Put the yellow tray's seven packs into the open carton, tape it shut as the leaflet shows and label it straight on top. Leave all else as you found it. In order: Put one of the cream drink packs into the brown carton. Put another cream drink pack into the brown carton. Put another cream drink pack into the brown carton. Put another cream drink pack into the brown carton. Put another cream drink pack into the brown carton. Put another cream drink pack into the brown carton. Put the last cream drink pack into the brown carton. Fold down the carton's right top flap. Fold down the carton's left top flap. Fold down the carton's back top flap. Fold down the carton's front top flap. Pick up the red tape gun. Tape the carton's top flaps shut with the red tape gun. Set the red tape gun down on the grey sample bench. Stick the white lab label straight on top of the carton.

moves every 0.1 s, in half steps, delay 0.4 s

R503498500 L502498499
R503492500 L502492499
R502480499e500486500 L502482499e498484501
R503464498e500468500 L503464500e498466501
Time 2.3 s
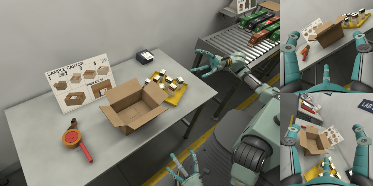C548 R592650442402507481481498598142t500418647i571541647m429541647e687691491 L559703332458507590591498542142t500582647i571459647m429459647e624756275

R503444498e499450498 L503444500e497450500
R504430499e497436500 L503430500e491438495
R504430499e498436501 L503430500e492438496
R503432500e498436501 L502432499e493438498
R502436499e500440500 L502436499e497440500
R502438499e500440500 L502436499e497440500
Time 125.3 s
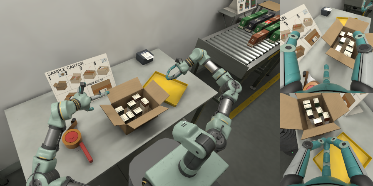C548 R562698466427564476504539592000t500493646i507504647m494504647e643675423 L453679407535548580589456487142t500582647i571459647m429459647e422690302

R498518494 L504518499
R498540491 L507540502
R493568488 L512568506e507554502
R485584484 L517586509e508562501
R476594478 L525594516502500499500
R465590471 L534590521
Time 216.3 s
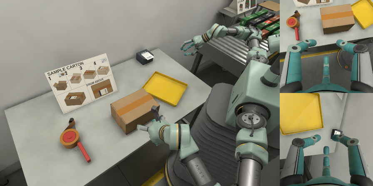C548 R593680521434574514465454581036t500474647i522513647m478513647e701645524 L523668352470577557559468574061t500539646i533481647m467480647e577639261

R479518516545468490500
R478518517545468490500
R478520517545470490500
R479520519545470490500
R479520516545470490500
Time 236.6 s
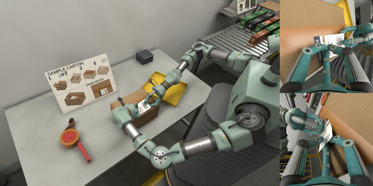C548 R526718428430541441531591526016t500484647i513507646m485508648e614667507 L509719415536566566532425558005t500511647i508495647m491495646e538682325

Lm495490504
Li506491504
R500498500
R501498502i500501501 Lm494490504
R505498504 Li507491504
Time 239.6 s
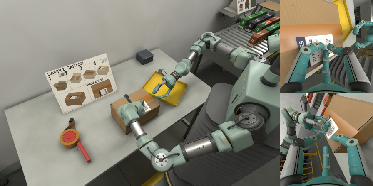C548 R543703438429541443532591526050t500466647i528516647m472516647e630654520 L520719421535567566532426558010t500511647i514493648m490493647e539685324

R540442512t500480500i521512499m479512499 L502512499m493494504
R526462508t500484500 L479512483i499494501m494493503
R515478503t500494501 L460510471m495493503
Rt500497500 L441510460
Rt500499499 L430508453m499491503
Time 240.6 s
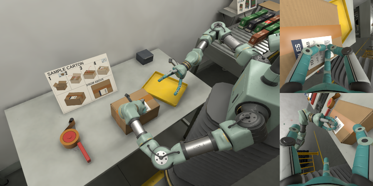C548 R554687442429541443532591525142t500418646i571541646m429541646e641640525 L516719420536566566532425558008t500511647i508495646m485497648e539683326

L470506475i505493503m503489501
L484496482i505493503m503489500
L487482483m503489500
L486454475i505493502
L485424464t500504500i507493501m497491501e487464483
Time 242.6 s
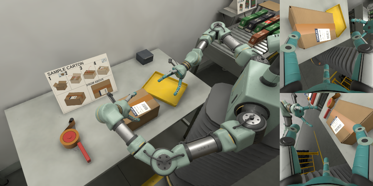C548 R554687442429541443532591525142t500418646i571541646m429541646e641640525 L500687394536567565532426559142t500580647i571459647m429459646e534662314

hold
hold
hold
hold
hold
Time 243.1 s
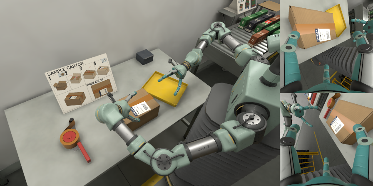C548 R554687442429541443532591525142t500418646i571541646m429541646e641640525 L499687394536567565532426559142t500582646i571459647m429459646e534662314

hold
hold
hold
hold
hold
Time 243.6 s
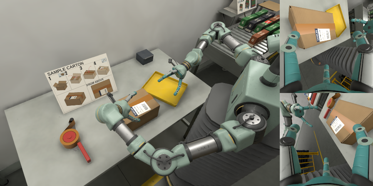C548 R554687442429541443532591525142t500418646i571541646m429541646e641640525 L500687394536567565532426559142t500582646i571459647m429459646e534662314

done
